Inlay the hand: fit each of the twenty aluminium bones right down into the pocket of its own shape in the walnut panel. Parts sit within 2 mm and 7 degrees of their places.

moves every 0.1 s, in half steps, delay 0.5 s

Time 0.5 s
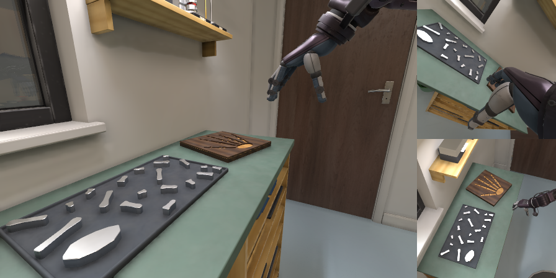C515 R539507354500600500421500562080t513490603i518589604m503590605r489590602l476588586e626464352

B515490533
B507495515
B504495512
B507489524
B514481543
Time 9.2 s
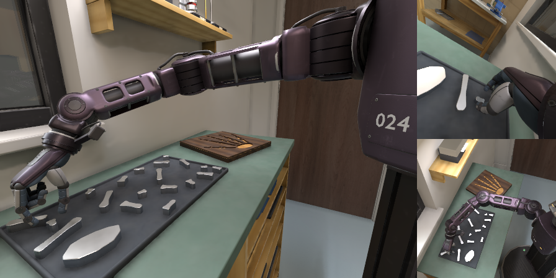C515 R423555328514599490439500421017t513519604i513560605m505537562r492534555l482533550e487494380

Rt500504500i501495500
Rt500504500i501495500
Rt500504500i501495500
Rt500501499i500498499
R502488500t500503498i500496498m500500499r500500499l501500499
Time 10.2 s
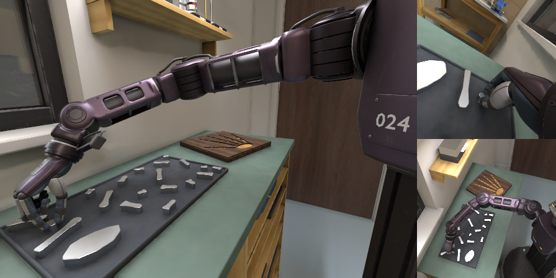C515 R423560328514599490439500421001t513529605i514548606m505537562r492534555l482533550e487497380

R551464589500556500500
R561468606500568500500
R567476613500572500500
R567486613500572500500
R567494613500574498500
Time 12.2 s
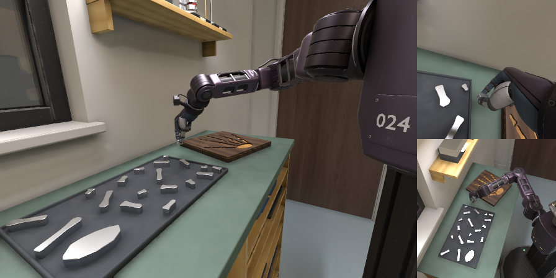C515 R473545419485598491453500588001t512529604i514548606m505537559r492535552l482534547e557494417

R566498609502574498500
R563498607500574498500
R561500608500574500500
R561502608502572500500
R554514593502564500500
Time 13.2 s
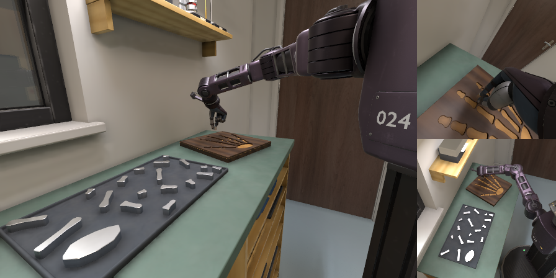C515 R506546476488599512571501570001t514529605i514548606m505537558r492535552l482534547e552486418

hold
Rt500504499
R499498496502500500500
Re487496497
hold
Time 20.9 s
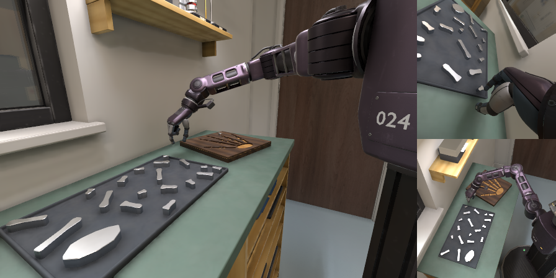C515 R469547420494600508422500437019t513517605i513561606m505536562r492534555l482533550e550485418

R478532466501450504500
R487526476501466504500
R493518485500480502500
R498508492
hold
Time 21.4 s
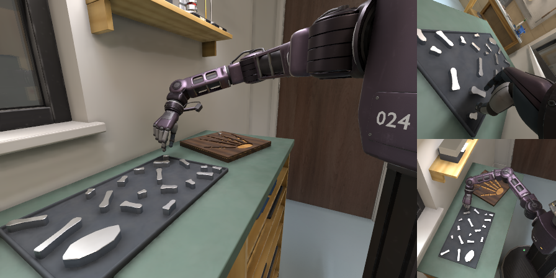C515 R462550407486599503475500403019t513517605i513561606m505536562r492534555l482533550e533488415

R502498498500500502500
hold
hold
hold
hold
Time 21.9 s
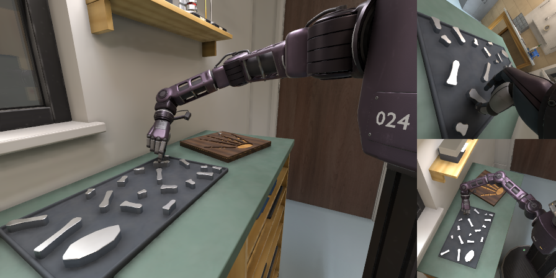C515 R458556401483599499502500400019t513517605i513561606m505536562r492534555l482533550e522489411

R502500500
R502500502
hold
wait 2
R500510498t500505500i500494500
R500522498502500500500
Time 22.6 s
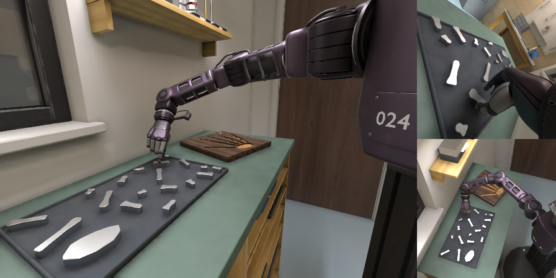C515 R458555401483598499503500400019t513517605i513561606m505536562r492534555l482533550e523489411

R500522498t500505500i500494500
R502512498t500505500i500494500
R502504498t500504500i500494500
Rt500504500i501494500
Rt500505500i501494500
Rt500503500i501495500
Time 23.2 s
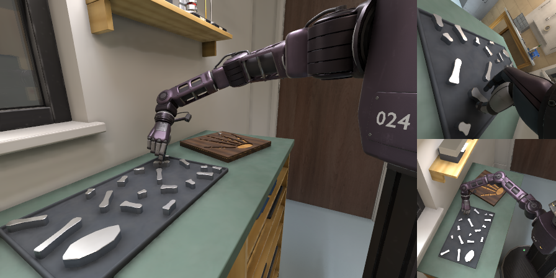C515 R458558402483598499502500400014t513521605i513557606m505536562r492534555l482533550e522490411

Rt500504498i500495498m500500499
R500498498t500504498m500500498r500500498l500500498
R500488498m500500497
R502476498r500500498
R504466497500504500500
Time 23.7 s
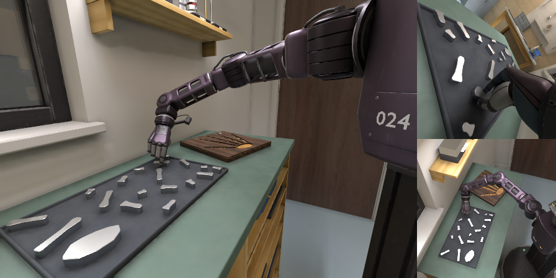C515 R458560402483599500502500400005t513526605i513550606m505536562r492534555l482533550e521490411

R503462495500512500500
R504460491500526500500m500500498r500501499l500501499
R503460487500538500500
R507464484498552500500
R507468482498562500500
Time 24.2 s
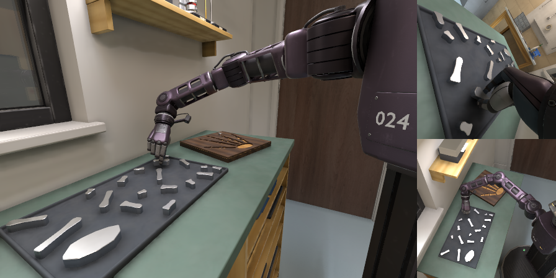C515 R458558402483599500502500400005t513526604i513549605m505537560r492534553l482533548e522490411

R507476482500568500500
R506486480500570500500e555496511
R506494480500570500500e545494509
R506498480498570500500e534492505
R507496482498570500500e523486501
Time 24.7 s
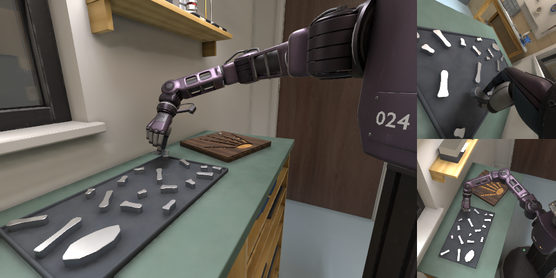C515 R459548400483599504477500403005t513526604i513549605m505537558r492534552l482534547e532487415

R507494482498566498500e513492501
R505488485500556500500
R501488487500542500500
R501492494500524500500
R499496496500510500500
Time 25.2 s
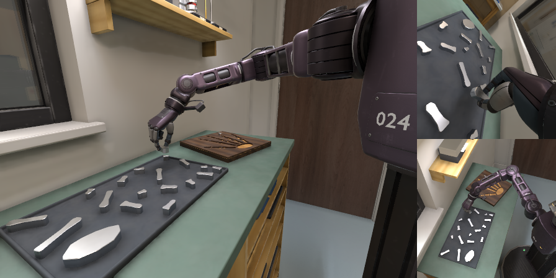C515 R461545396488598513426500433005t513526604i513549605m505537558r492534552l482534547e545485417

hold
hold
hold
B501502496
B504506483
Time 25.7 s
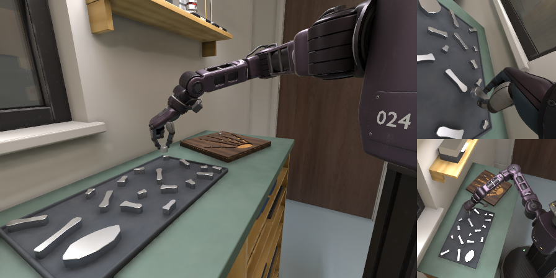C515 R462543393495599516405500468005t513526604i513549605m505537558r492534552l482534547e547484418

B508511466
B512516449
Rt501504499i500497499r500500499 B515520438
B517522432
B517521432
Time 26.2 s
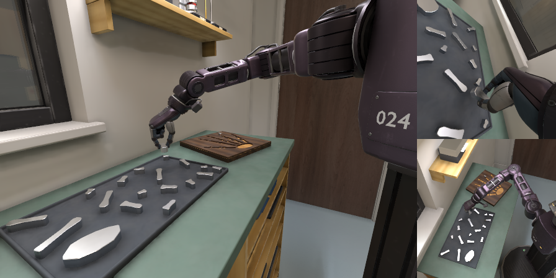C515 R462543394495599516405500470005t513526604i513549605m505537558r492534552l482534547e547484417

B516519437
B513516447
B509512462
B504507480
B502504489
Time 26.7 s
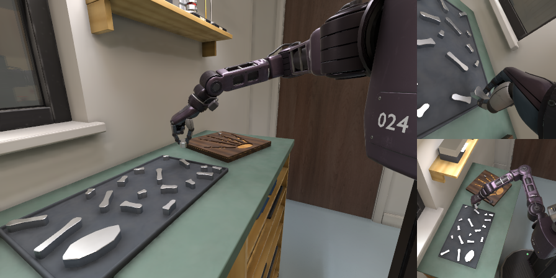C515 R478543405498599517401500490005t513526604i513550605m505537558r492534552l482534547e563484412

B502507482
B504513464
B506520447
B508525436
B509526432
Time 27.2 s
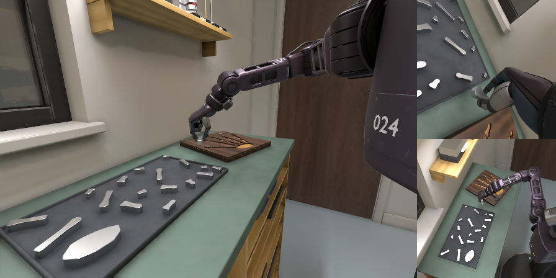C515 R490543411501599517400500504005t513526604i513550605m505537558r492534552l482534547e577484405

B509526432
B507523439
B506519450
B504512466
B502506484
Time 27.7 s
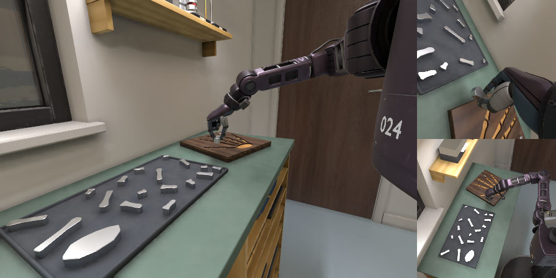C515 R507543414503599517402500520005t513526604i513550605m505537558r492534552l482534547e590484396

hold
R500500500
hold
hold
R496500501500506500500
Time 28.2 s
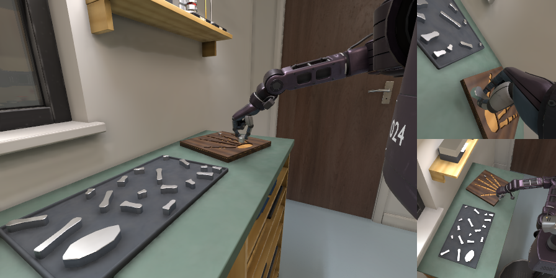C515 R526543415506599516407500537005t513526604i513550605m505537558r492534552l482534547e606484380

R495502505500512500500
R492506512500524500500
R488506519500536500500
R483508526500550500500
R480506533500560500500
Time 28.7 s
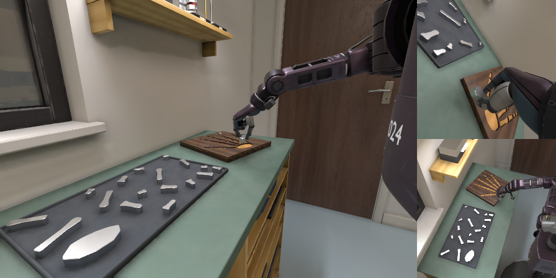C515 R526543415506599516407500538005t513526604i513550605m505537558r492534552l482534547e607484379

R481504535502564500500
R481500535502564500500
R481498535502566500500
R481498535500566500500
R481502535500566500500
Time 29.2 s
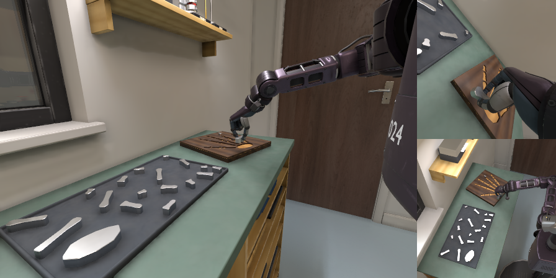C515 R525545419510599513419500559005t513526604i513550605m505537558r492534552l482534547e602485382

R482510532500562498500
R483520528500554498500
R486528523502544500500
R493526516502530500500
R496516509502518500500e469486507
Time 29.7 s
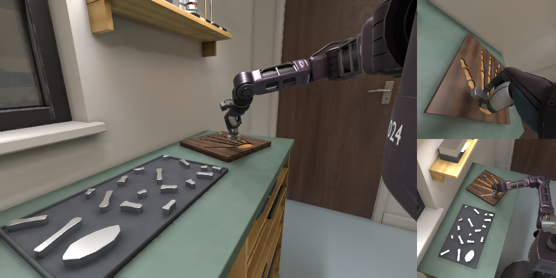C515 R520545429516599505469500595005t513526604i513550605m505537558r492534552l482534547e587487389

R498508502
hold
R502500498500502500500
hold
hold
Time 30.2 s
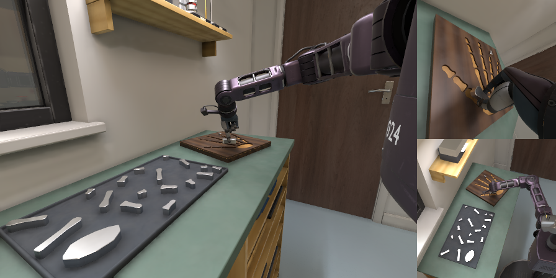C515 R516551435517599498508500600005t513526604i513550605m505537558r492534552l482534547e571489393

hold
hold
R500508498
R498518498502500498500
R498520498
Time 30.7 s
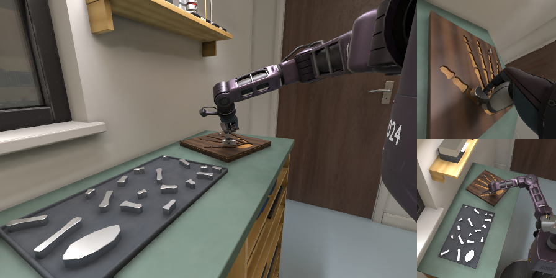C515 R516552435517599498511500599005t513526604i513550605m505537558r492534552l482534547e569488393

R500514498
R502510498
R502506498
R499504496
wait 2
R500500498
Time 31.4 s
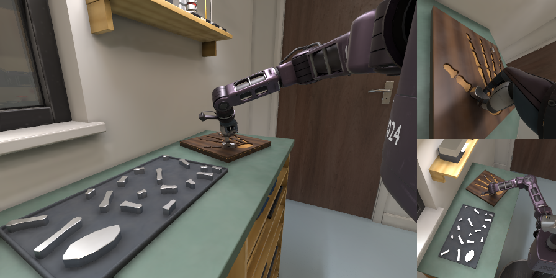C515 R516555435518598499511500599005t513526604i513550605m505537558r492534552l482534547e568489393

hold
hold
Rt500502500i500498500
R500502498t500501500i500501500
Rt500498500i500502500
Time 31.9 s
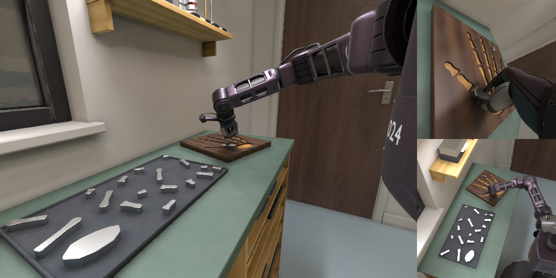C515 R516556435518598499511499599004t513526604i513550605m505537558r492534552l482534547e567489393

Rt500496500i499505500
R500500500t500491500i499510500m500500501r500500501l500500501
R500496500t500490500i500512500m500500502r500500502
R500486498t500490500i500511500l500499502
R499476496t500497500i500505500m500500502r500500502l500499502
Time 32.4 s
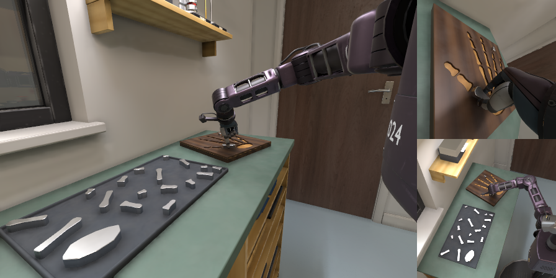C515 R516556435518598499510499599005t513526604i513550606m505537558r492534552l482534547e567489393

R494466493500494500500t500502500i500499500m500500503r500500502
R485462489500486500500e508484500
R469466480500472502500e508484500
R455474469499460504500e508490500
R440486455499446506500e508498500
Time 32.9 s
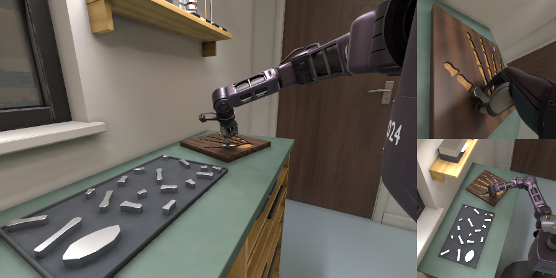C515 R516556435518598499510500599020t513516604i513561605m505537559r492534553l482534548e567489393

R430494447498434509500e506498501
R426498440498428509500e504500499
R428498439496428509500e502500502
R431498435495428507500e498500502
R435500434493428508500e494500501
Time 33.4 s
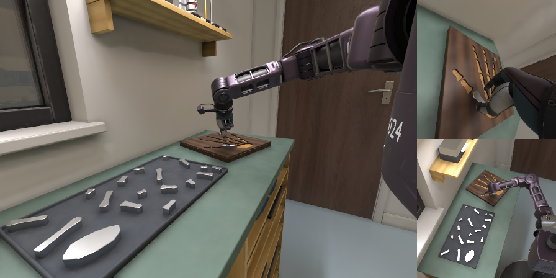C515 R511548432517599501493500600018t513518604i513561605m505536562r492534555l482533550e569486393

R436500430493426508500e490500502
R438500429491426506500e482498504
R442500426491428504500e474498503
R443500424491428504500
R446500419491428504500
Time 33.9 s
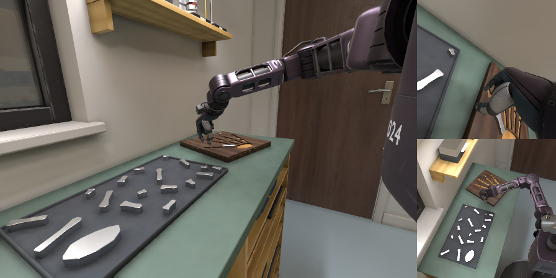C515 R493547418508599506438500579018t513518604i513561605m505536562r492534555l482533550e570486393

R448498417490426502500
R452498416492428500500
R455498413492428500500
R458500409491428498500e431508492
R462500406491426496500
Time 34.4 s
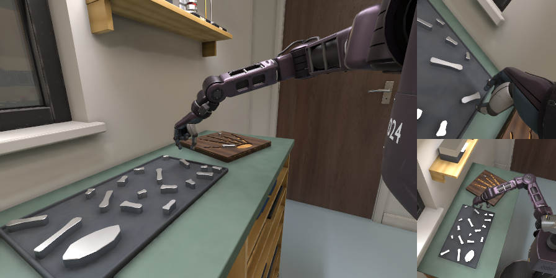C515 R477547400501600502404500527018t513518604i513561605m505536562r492534555l482533550e564485393

R463498403491426496500
R465500399491426496500
R468514396493426495500
R472526397495430495500e401526455
R478534406497438495500
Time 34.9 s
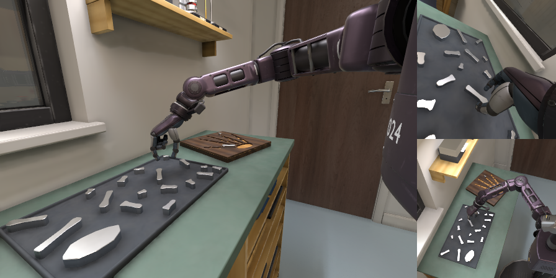C515 R466547378502600495406500465018t513518604i513561605m505536562r492534555l482533550e550487392

R484532424497450495500
R491524447499466496500
R495516466500480498500
R499508484500490500500
hold
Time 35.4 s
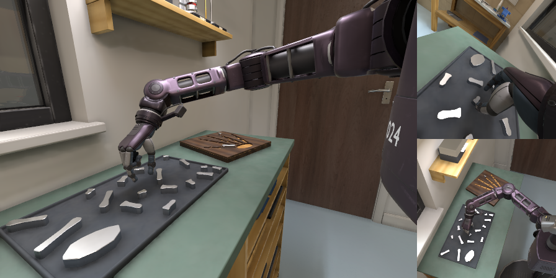C515 R457550354511599492446500416018t513518604i513561605m505536562r492534555l482533550e527493384

R502500498
hold
hold
R502512498t500504500i500495500
R502522498
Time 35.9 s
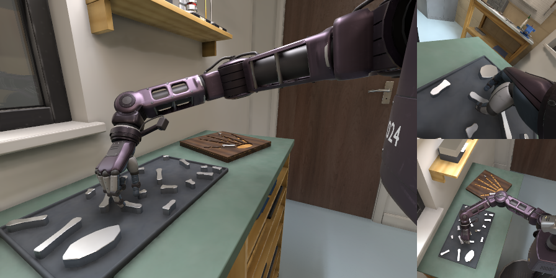C515 R455556341516599495471500404018t513518604i513561605m505536562r492534555l482533550e515497376

R500522498i500495500
R500512498t500504500i500495500
Ri500495500
Rt499504500i500495500
Rt499504500i500495500
Ri501495500
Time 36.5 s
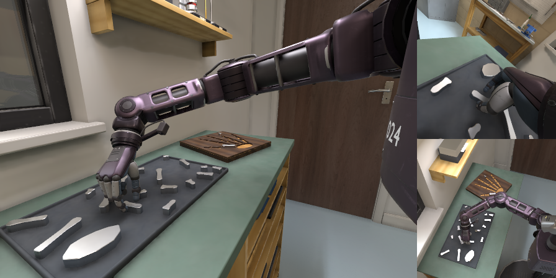C515 R455559341516599495471500404013t513521604i513557605m505536562r492534555l482533550e515499376

Rt500504500i501495500
R500498498t500501500i500498500
R500488498t500504499i500496498m500500499r500500499l501500499
R502478500m500500498r500500498
R503466505500506500500t501506499i501494499m500500497l501501498
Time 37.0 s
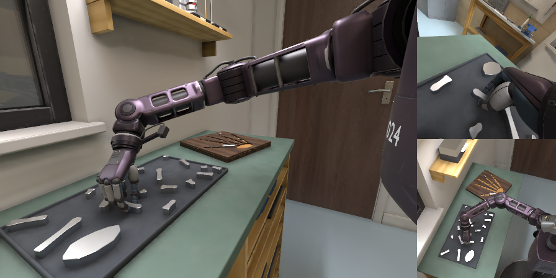C515 R455560341516599495471500404005t512526604i513550606m505536562r492534555l482533550e515500375

R504462518500514500500i501495499r500500498e520472518
R506458540500528500500
R508462560500540500500
R513466581500556500500
R516468595500568500500
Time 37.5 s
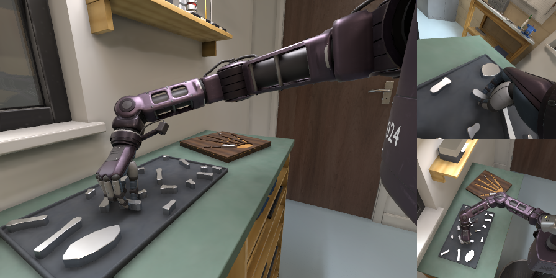C515 R455557342516599495471500404003t512527605i513548605m505537561r492534554l482533549e515499376

R519476600500572500500e582474538
R521484600502574500500
R522492597502574500500
R526496595500572500500
R528500592500572500500
